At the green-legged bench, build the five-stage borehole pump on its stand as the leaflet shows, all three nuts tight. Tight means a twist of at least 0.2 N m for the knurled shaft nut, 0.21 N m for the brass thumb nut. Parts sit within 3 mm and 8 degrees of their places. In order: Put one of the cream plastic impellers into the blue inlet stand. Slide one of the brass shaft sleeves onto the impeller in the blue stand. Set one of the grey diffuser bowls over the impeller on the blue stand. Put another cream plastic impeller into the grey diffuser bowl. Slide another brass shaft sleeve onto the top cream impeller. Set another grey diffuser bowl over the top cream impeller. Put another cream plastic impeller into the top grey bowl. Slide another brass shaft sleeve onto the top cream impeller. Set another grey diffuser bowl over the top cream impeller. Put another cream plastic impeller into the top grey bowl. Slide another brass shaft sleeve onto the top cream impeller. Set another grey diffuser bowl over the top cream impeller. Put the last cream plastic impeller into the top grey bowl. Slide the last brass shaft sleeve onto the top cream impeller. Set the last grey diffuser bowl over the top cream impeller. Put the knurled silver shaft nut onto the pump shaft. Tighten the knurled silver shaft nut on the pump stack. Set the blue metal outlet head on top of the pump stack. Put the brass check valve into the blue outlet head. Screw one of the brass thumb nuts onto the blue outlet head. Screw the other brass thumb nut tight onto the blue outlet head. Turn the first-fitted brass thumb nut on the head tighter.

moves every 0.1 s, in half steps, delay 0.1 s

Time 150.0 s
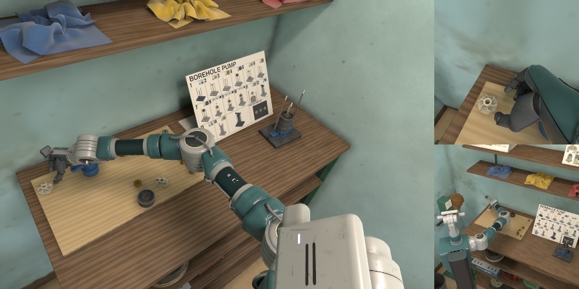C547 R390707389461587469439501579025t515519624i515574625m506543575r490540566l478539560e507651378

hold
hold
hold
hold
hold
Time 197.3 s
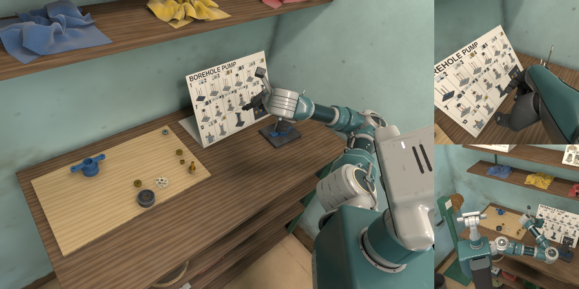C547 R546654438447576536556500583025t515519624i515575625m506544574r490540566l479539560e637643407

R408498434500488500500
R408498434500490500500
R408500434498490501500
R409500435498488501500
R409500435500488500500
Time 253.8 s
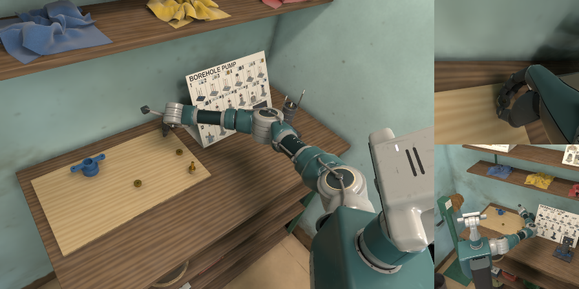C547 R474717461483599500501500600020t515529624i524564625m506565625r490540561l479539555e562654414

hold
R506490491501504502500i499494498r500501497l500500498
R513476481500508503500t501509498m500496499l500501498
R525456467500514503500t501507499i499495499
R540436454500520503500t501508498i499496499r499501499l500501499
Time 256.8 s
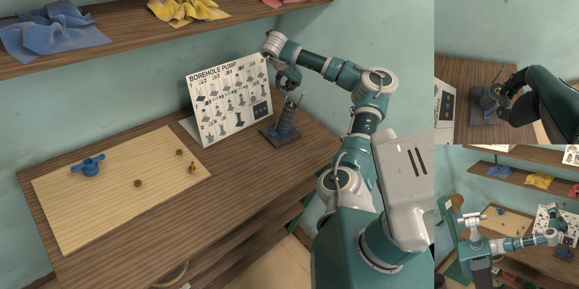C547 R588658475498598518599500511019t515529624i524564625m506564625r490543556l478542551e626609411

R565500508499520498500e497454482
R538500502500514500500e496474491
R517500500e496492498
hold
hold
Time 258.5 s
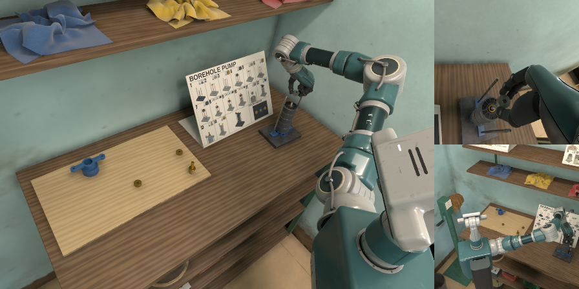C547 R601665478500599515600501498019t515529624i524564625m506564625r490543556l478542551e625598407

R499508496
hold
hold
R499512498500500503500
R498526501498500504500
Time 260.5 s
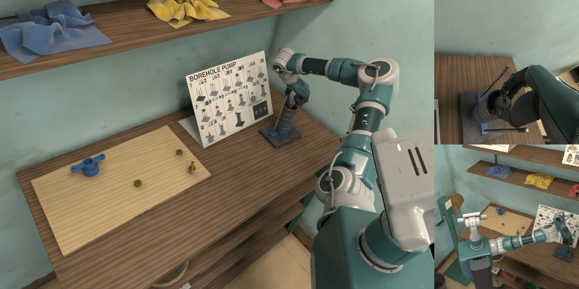C547 R600676478498599513600503498019t515529624i524564625m506563625r490543556l478542551e624601409

Rt500499500i500501500m500501500
Ri500502500m500502500
Rt500499499i500502499m500503500
Rt500498500i500503500m500504501
Rt500498500i500503500m500503500
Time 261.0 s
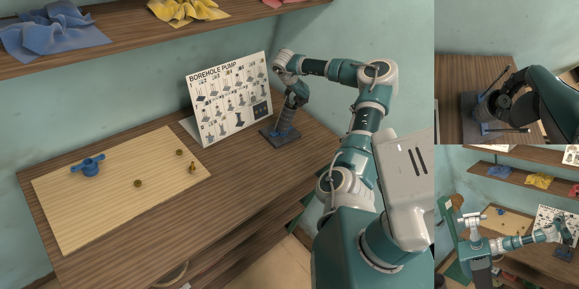C547 R601677478498599513600503497024t515526624i524565625m506566625r490543556l478542551e624602409

Rm500502500
Rr500499502l500499501
Ri500501500r500498506l500499503
Rr500499504l501497504
Rm501501500r500498506l501499505
Rr500499505
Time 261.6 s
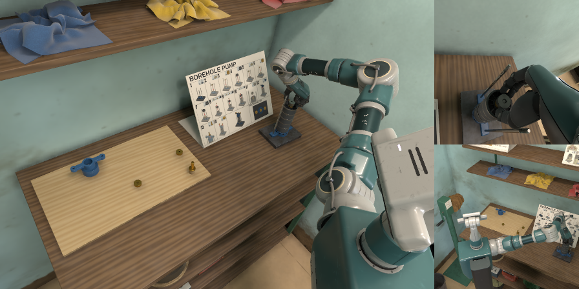C547 R601677477498599513600503498028t515525624i524569625m506568625r490542560l478540554e624602409

Rl500500503
R499498498496500501500
R499498498492500499500r500500501l500500502
R497496500488500497500
R498496501488500497500
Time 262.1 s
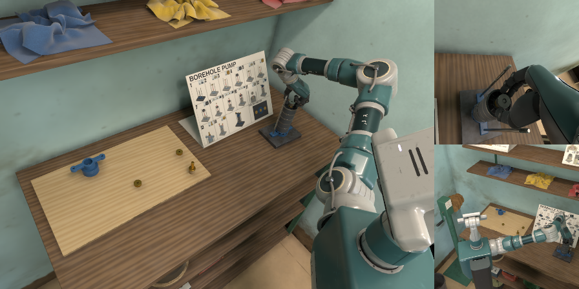C547 R601677478498599510600503497029t515525624i524569625m507569625r490541565l478539558e624602410

R497498500489500498500r500500501
R499498498489500498500
hold
hold
hold
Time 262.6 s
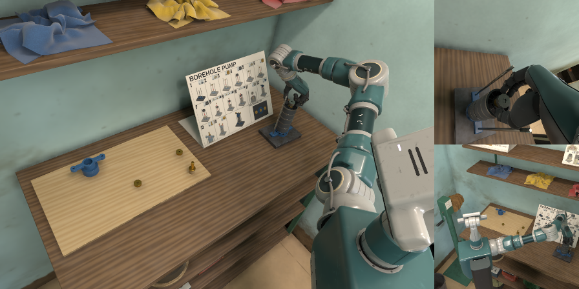C547 R600676478500600500600500497029t515525624i524569625m507569625r490541566l478539559e621605412

hold
hold
hold
R502498499
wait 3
R500498497500474500500
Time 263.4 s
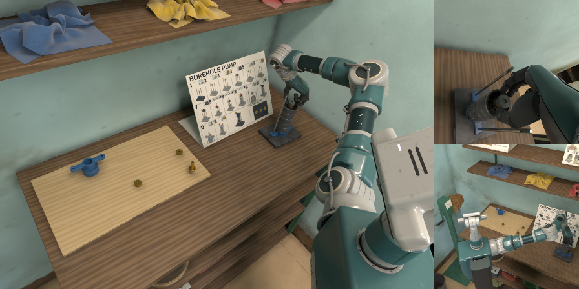C547 R600676478500600500600500497029t515525624i524569625m507569625r490541566l478540559e621605412

R500498500500450500500
R500496497500438500500e531478478
R500496497502442499500t500503500i500498500m500497500
R500498497502460499500t500505500i500496500m500495500
R500500497500490500500t500505500i500495500
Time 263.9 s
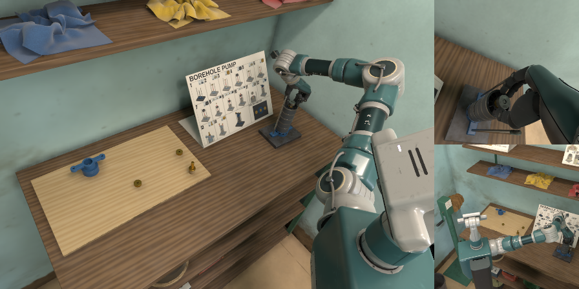C547 R601676478500600500592500538027t515526625i524568625m507568625r490541566l478540559e626600407

R499500498501542502500t499500500i500495500m500496500
R499500498501588502500t500506498i499499499m500498499r500500499
R499502498498612501500t502515495i499496498m499495497r500500497l501500498
R499502496497616500500t503523493i499494498m499492496e426560544
R500502493498614501500i499492498m499490496r500500497l501500497e418548540
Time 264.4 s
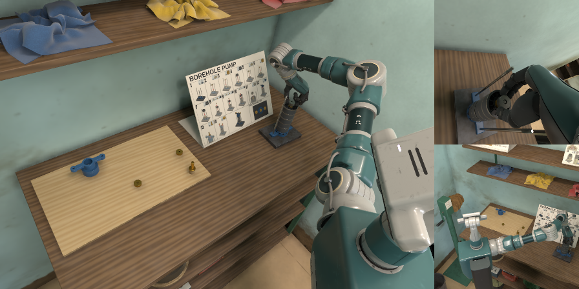C547 R600676479499600500598501482020t515530624i523564624m506565625r490541565l479540558e620605413

R501502492500608500500t502515495i499493498m500491497e423548531
R503502493500572500500t500505499i499497499m500497499r500501500l500500501
R503502493498532501500t499499500i499500500m500501500r500500502
Rt499499500i500501500
R500502493501500502500
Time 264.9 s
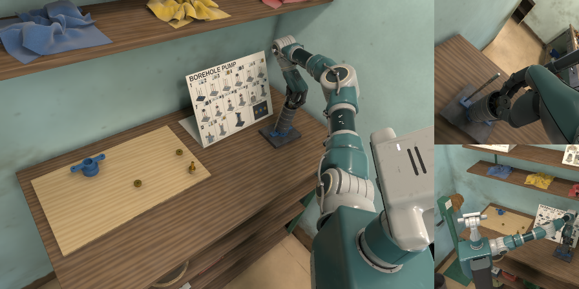C547 R601676479500600500568500427022t515528624i523564625m506566625r490541564l479540558e606614419

hold
R501498494
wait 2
R501498492
hold
R501498492t500502499
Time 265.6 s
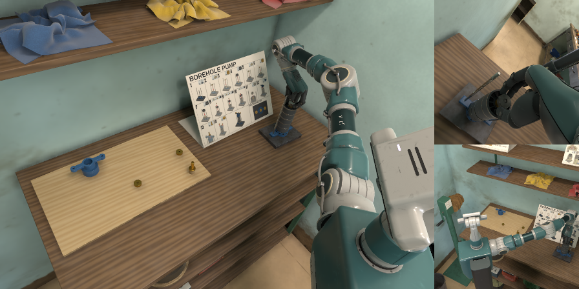C547 R600676478500600500569500427023t515528624i524565625m506567625r490540565l479540558e606614419

Ri499499499
R501498492
hold
R501498494500480500500t499503499i500499500e492484496
R502498496502436499500t500501500i500502501r500500501l500500501
R501496494502400499500t500505499i500500501m500497499r500500499l501500500
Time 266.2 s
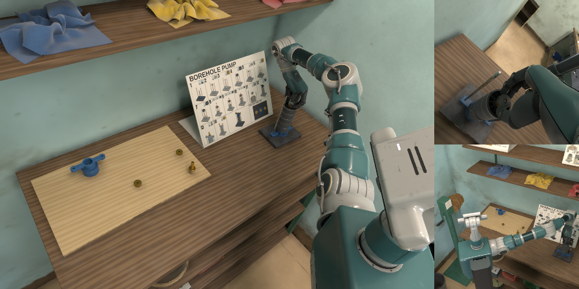C547 R601677478500600500575500434023t515528623i523565624m506567625r490540565l479540558e607612418

R501494494500386500500t500507499i500499500m500496499r500500497l500500498
R500496497500384500500t500506499m500497499l501500497
R502496499502384499500t499504500r500500497
R502496499502402499500t500509498i500496499m500496499r500500497l500501498
R502496499502444499500t501517495i499493498m500492497l500500498
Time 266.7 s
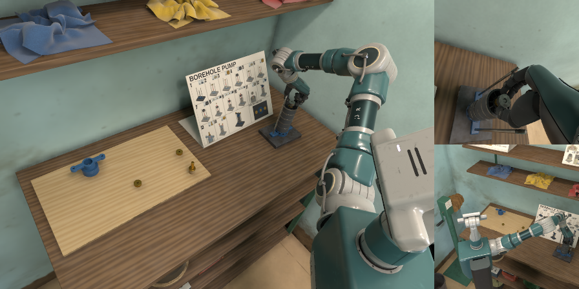C547 R600676478500600500596500528021t516529624i523566625m506565625r490540562l479540556e615592408

R502498499500502500500t501521493i499492498m500491497r500500497l500500498
R502498499500562500500t501519494l500501498
R502500499500602500500t501520493i499492498m500491497r500501498l500501498
R502500496501616502500t503521493m500490496r500501498l500501498
R502500496501620502500
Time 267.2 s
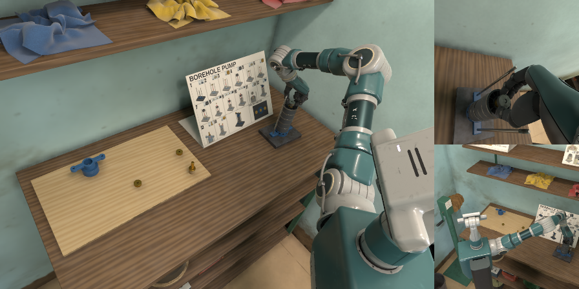C547 R600676478500600500600500496019t514530624i524564624m506564625r490541558l478541552e613593410

R504500495498620501500r499501499l500501499
R503500493498600501500t502512497i499496499m499494498r500501500
R504500492498558501500t500501500i500499500m500499500r500500501l500500501
R503500493500502500500t500499500i500501500m500501500l500499501e488506504
R501500494500444500500t500499500i500502500m500501500e501454484
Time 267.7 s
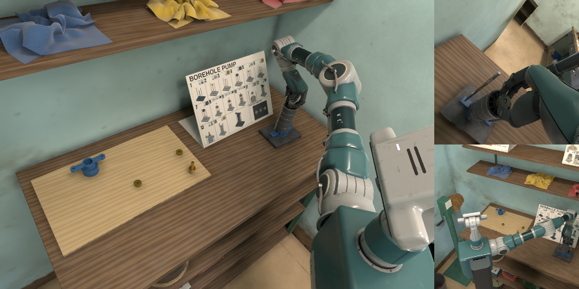C547 R601676478500600500570500429021t513529624i524564625m506565625r490542557l478541552e605611418

R500498493502402499500
R501496494500386500500
R502496496500384500500
R500498497500384500500t500501499i500499500
R500498497500404500500t501500500i500497501m500496500r500499508l501498507
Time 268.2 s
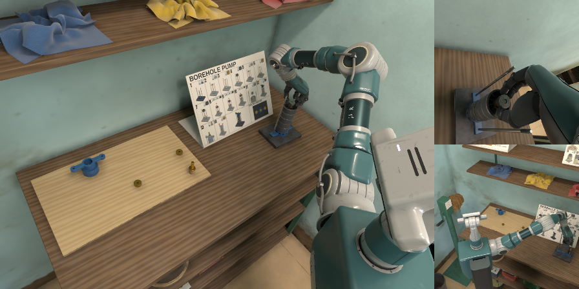C547 R601676478500600500600500509023t514528624i524566625m506566625r490541558l478541552e609593410

R500498497500446500500
R500498497502502499500t501502500i500501500m500499500
R499500498501560502500t501512497i499498498m500498498r500500501l500500501
R499502498501600502500t502521494i499493497m500494497r500500497l501500498
R500502497500616500500t503522493i499491497m500491496
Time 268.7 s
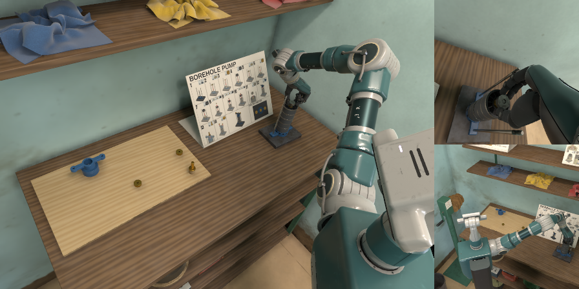C547 R601676478499600500599501516020t514529624i523565625m506564625r490540565l479539559e612588407

R502500496498620501500i499491498m499490496r500500497l501501497
R502500496498620501500i498490498m499489496r500500497
R504502495498598501500t502511497i499495499m500494498r500500499l500500499
R504502492500558500500t500501500i500499500m501499500r500500501l500499501
R503500493500502500500t500499500i500501499m501501500
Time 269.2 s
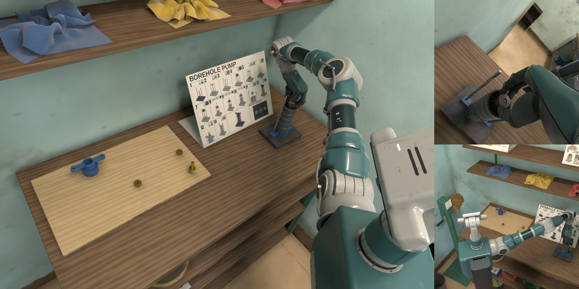C547 R600676478500600500572500431019t513530624i523564625m506564625r491540561l479539556e603608418

R501500494500442500500m500501500
R501500494500400500500l500500501e529434472
R501496494503386500500
R500496497500384500500
R500496497500384500500
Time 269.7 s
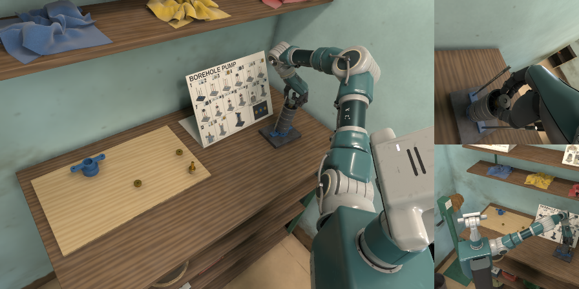C547 R600676478500600501599500488023t514528624i524566624m506566625r491540563l479539557e608597412

R500498497500404500500t501499500i500499501m500501500r499500503l500500502
R502498496502446499500t501503500i500502501m500499500
R502498499502502499500t502512498i500498500m500495499r500500501l500501500
R500500500500560500500t502520494i499494498m500491497r500500497l501501497
R500502500501600502500t502522492i499492497m500491496
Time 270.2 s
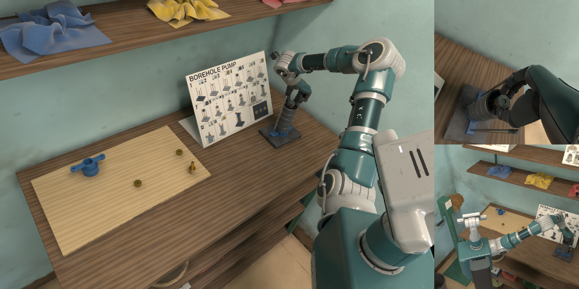C547 R601676478500600500594500534021t514529624i524566625m506564625r490540565l479539558e614586405

R502502499501618502500t504522493i499491498m499489496r500500497
R502500496498620501500i499492498r500500497l500500498
R504500495498620501500l500500498
R505502494498600501500t502512497i499496499m500494498r500500499l500500499
R504502492500558500500t499501500i500499500m501500500r500500501l500500501
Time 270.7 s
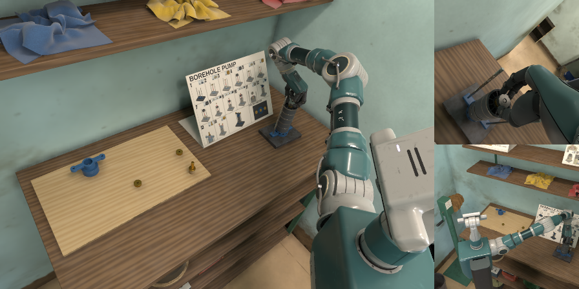C547 R600676478500600500580500439018t514531624i524564625m506564625r490540560l479540554e604604416

R504502492500522500500t499499500i500501500m501501500r500500502
Rm500501500
hold
hold
hold
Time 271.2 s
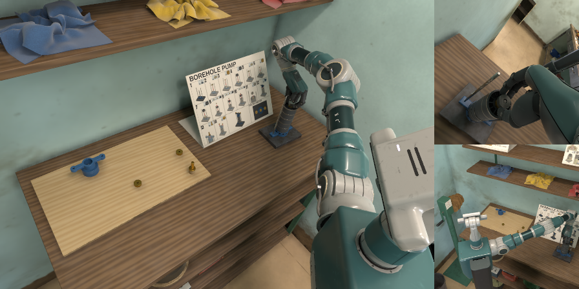C547 R601677478500600500569500427022t512528624i524566625m506566625r490540562l478540556e603610418

R501498494500456500500t501502499i500499500
R499496496500410500500i500498500
R501494494502384499500
R501494494502384499500t500502499e540426459
R502496496500384500500
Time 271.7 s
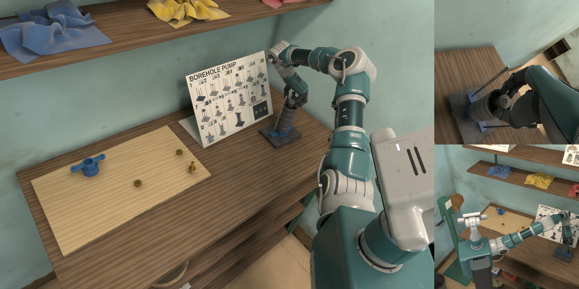C547 R601676478500600500598500480022t513528624i524565625m506566625r490540562l478540556e606598413

R502498499500392500500t502499500i500501500m500498500r500500504l500499504
R500498497500428500500t502503500i500499500
R500498497500476500500t502512498i499495499m500495498r500501501l501500501
R500500500501538502500t502520494i499490497m500492496r500500497l501501497
R500500500501588502500t501521493i498490497m500491496r500500497l501501497
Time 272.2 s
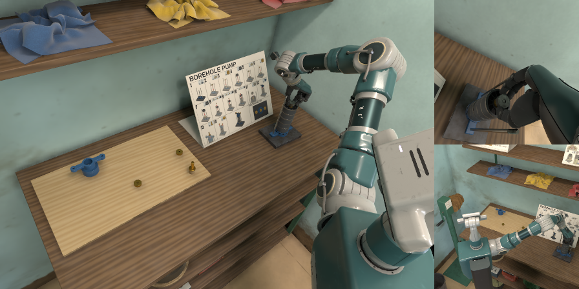C547 R601676478500600500592500538020t515529624i524564625m506564625r490540565l479539558e614586405

R502502499500612500500t502522493i498490497m500491497r500500497l501500497
R502502496500618500500r500500497l500500498
R502500496498620501500t505521493l500500498
R503502493498612501500t504515495i499493498m500493497
R504502492498576501500t501505499i500497499m500497499r500500501l501500500
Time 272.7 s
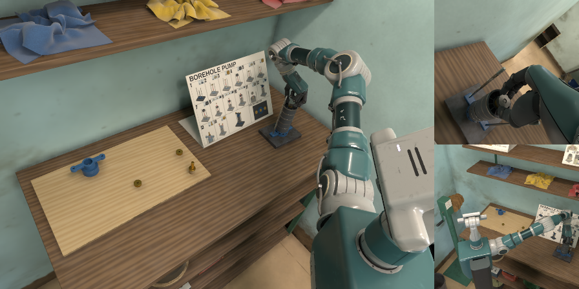C547 R600676478500600500584500446018t513530624i523564625m506564625r490540560l479540554e605602415

R503502493500528500500t499499500i500500499m500500499l500500501
R501500494500464500500t500499500i500501500m500501500
R501500494502414499500t500499500i500502500m500501500l500500501
R501496494502388499500
R499496496500384500500
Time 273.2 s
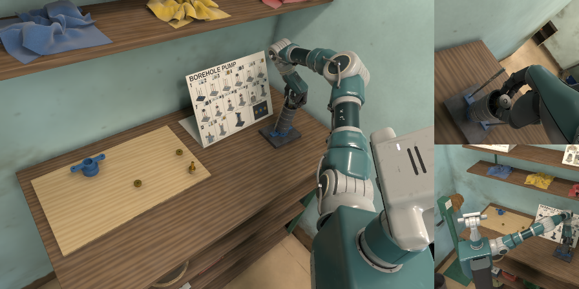C547 R601677478500600500592500460023t513527624i524565625m506566625r491540561l479540555e604602415

R500496497500384500500e544438458
R500498497500392500500t502503501i500499501m500501501r499500505l500499504
R500498497500428500500t502504501i500497501
R500500497500476500500t502501500i500499500
R500500500501540502500t501509498i499498499m500496499r500501500l500501500
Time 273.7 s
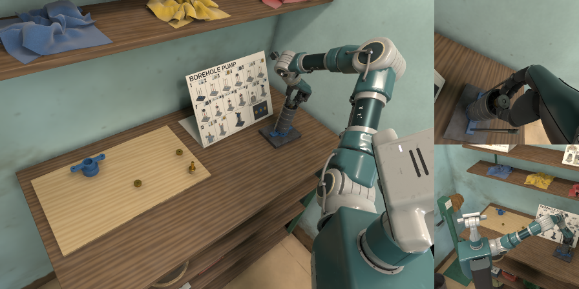C547 R601676478500600500591500541023t515528625i524565626m506567625r490540565l479539559e614586405

R502502499501588502500t501517495i499495498m500493497r500500497l501501498
R500502497500612500500t502520494i499493498m500492497
R502502496500618500500t504520494i499491498m500491497r500500497l501501497
R502500496498620501500r500500497
R504500495498612501500t503514496i499494498m500493498r500500498
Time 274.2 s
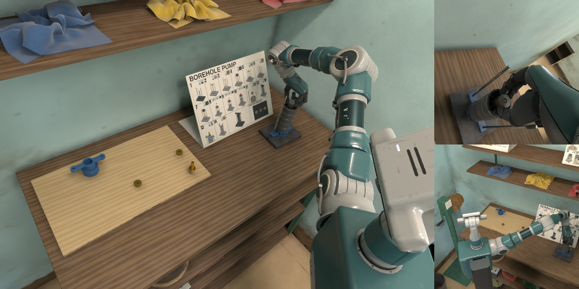C547 R600676478500600501593500464019t513531624i524564625m506565625r490540562l479540556e606597413

R504502492498576501500t501504499i500498499m500498499r500500501l500499501
R504502492500528500500t500499500i500501500m500501500l500500502
R503500493500464500500t500499500i500502500
R501500494500414500500t500499500i500503500m500502500l500500501
R499496496502388499500i500502500
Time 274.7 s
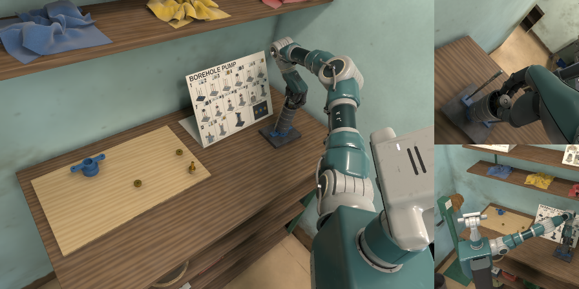C547 R601677478500600500582500443023t513528625i524565625m507566625r490540563l479540557e603607417

R499494496502384499500i499500500
R502496496500384500500i500499500m500499500e546436457
R502498496500392500500t502504500m500498501r500500503l501499502
R500498497500428500500t502502500
R500498497500476500500t502510498i499498500m500497499r500500501l501500501
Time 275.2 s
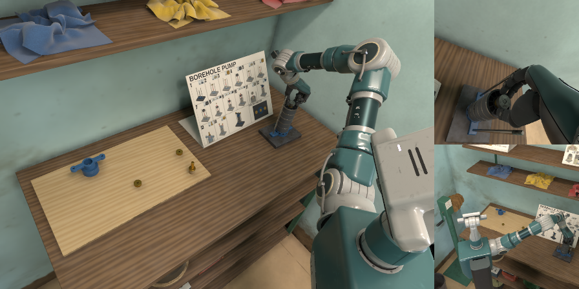C547 R601677478500600500593500536023t514528625i524566625m507566626r490540565l479539558e613587406

R500500500501540502500t502518495i499494499m499494497r500501498l500501498
R502500499501588502500t502523492i499491498m499492496r500500497l501500497
R502502499500612500500t503521493r500500497l501500497
R503500498500618500500i499491497m500492497r500500497
R504500495498620501500t504519494r500500497l500500498
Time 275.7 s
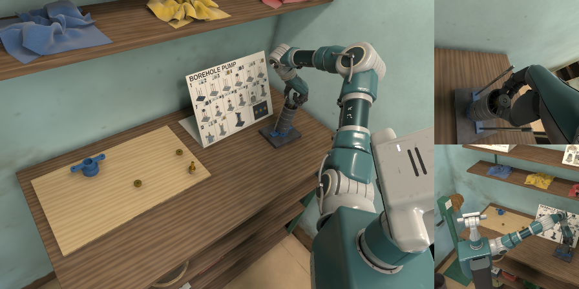C547 R600676478500600500599500484018t514531624i524564625m506565625r490540562l479539556e608593411

R505500494498614501500t503514496i499494498m500494498r500500498
R505502494498576501500t501505499i499498500m500498500r500500501l501500500
R504500492500534500500t500499500i500501500m500501500l500500501
Ri500502500m500501500
Rt501499500i500502500m500502500l500500501
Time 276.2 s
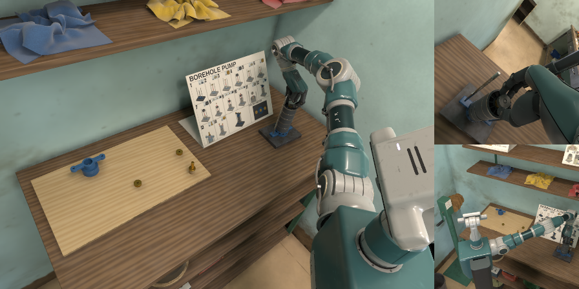C547 R600676478500600500569500428021t513529624i524565625m506566625r490540562l479539556e602609418

R503500493500502500500i500502500
Ri500501500m500501500
R501500494500494500500m500499499
R501498494500454500500t501501499
R501498494501412502500m500499500
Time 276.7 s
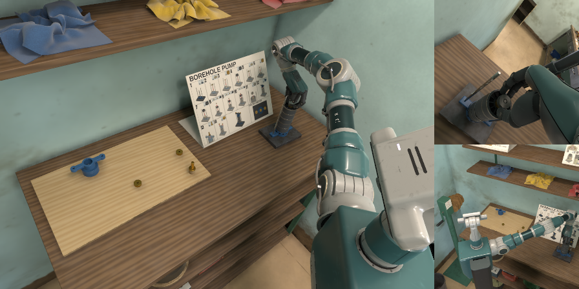C547 R600677478500600500572500430024t513528624i524567625m506567624r490540562l479539556e602610418

R501494494503388500500
R501494494502384499500t500501500
R500496497500384497500e541440458
R502498499499392498500t501499501i500499501m500498501r500500504l500500503
R502500499500428500500i500497500m500497500
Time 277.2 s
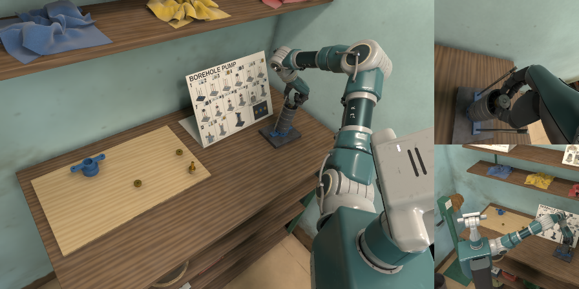C547 R600677478500600500598500521024t514528624i524567625m506566625r490540562l479539556e610590408

R500498497501476502500t501498500i500496500
R499500498501538502500t501509498i499497499m500498499
R499500498500588500500t501519495i499494498m500493497r500500497l500500498
R499502498500614500500t502526492i498491497m500490496l501500497
R500502497500618500500t503523493
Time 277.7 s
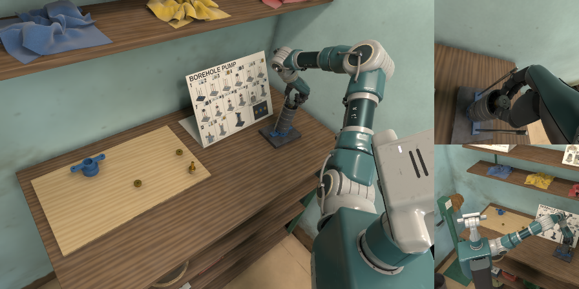C547 R601676478500600500600500504019t514529624i524563625m506564625r490540564l479539558e611590408

R502502496498618501500t504521493i498491497m500489496r500500497l501501498
R504502495498612501500t504515496i499493498m500492497l500500498
R503502493498574501500t501505499i500497499m500497499r499500500l500499500
R503502493500526500500t500499500i500501500m500501500r500500502l500499501
R501500494501464502500t500499500r500500502
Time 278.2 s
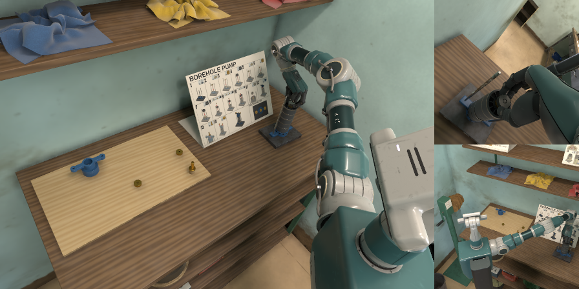C547 R600676478500600500570500429020t513529624i524564625m506564625r490540562l479539556e602609418

R501500494501414502500t500499500i500502500m500502500
R501496494502388499500
R501496494502384499500
R500496497502384499500
R500498497500392500500t502504500i500499501m500498500r500500503l500500503
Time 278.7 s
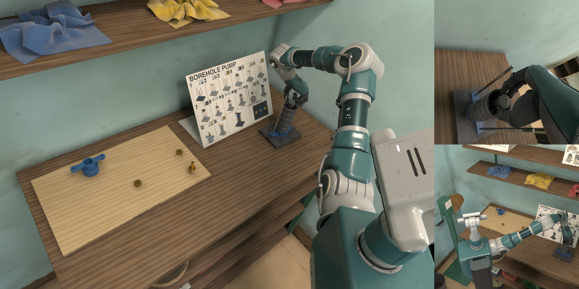C547 R601677478500600500600500500024t513527624i524566625m506567625r490540563l479539556e607593411

R500498497500428500500t502501500i500497501m500496500
R500498497500476500500t502504499i499500500m500499500
R500500500500540500500t500513496i499496498m500496498r500501499l500501499e488530524
R500500500500588500500t501521493i499494497m500494497r500500497l501500497
R502500499500612500500t502522493i499492498m499492497l501500497
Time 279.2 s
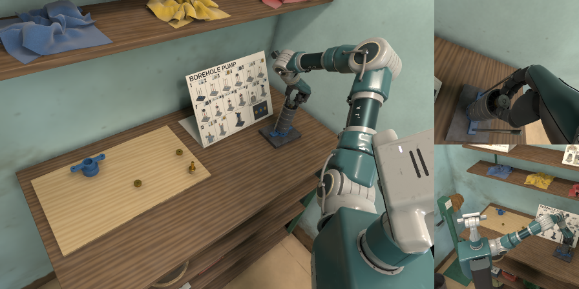C547 R601677478500600500597500523020t514529624i523565625m506565625r490540565l479539558e612587406

R502500496500618500500t504521493m499491496r500500497l501501497
R504500495500620500500t505521493i499492498m499490496r500500497l501500498
R505500494500612500500t503516495i499493498m500492497r500500498
R505500494498576501500t500505499i500498499m500498499r500500501l500499501
R504500492500528503500t499499500i500501500m500501500r500500502
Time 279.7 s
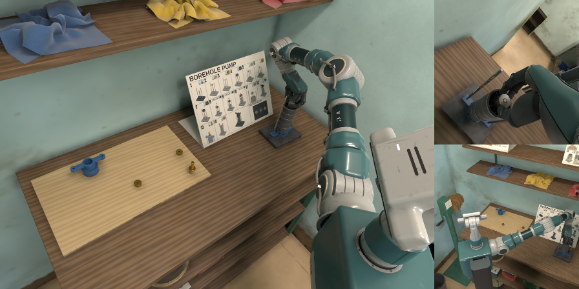C547 R600677479500600500574500433019t513531624i524564625m506565625r491540561l480539555e603606417

R503500493501464502500t500499500i500502500m500501500
R501498494502414499500t501499500m500501500
R501496494502388499500
R499496496502384499500i500499500
R500496497502384499500i500499500
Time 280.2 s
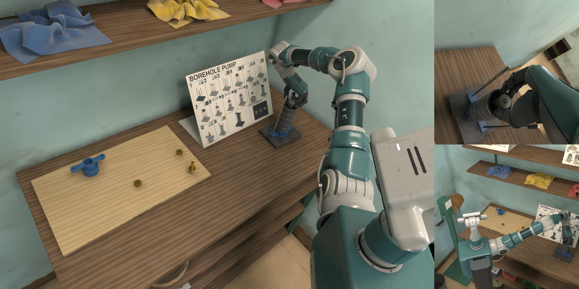C547 R601677478500600500598500480024t514528624i524566625m506566625r491540563l479539556e606598413

R500496497500392500500t501500500m501499501r499500503l500500503
R502498496500428500500i500497500m501497500
R502498496500476500500i500499500m500499500
R500500500500538500500t501509498i499497499m500498499r500501500e486530522
R500500500500588500500t502518495i499495498m500495497r500500497l500500498
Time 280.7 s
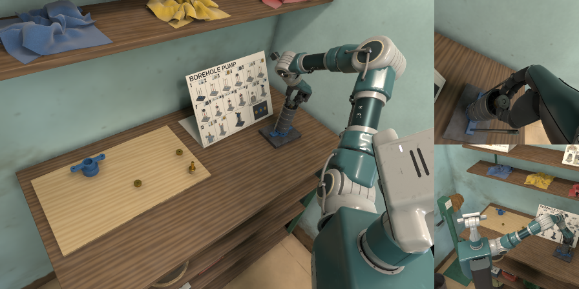C547 R601677478500600500591500541023t515527624i524564625m506565625r490540566l479539559e613585404

R499502498500612500500t502518495i499494498l501500497
R500500497500618500500t504518495i499493498m500494498r500500497
R502500496500620500500t505519494i498491498m499492497r500500497l501501497
R504500495498612501500t504515496i499493498m499493498r500500498l500500498
R505502494498574501500t501505499i500497499m500498499r500500501l500500501
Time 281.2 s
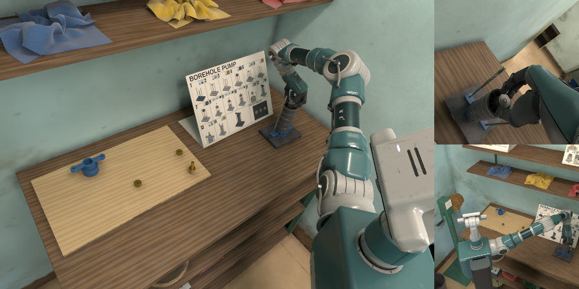C547 R600676478500600500584500445019t514531624i524564625m506565624r490540561l479539555e604601415

R505502494501534502500t499499500i500500499m501501500
R504500492t500499500i500501500
R503500493
hold
hold
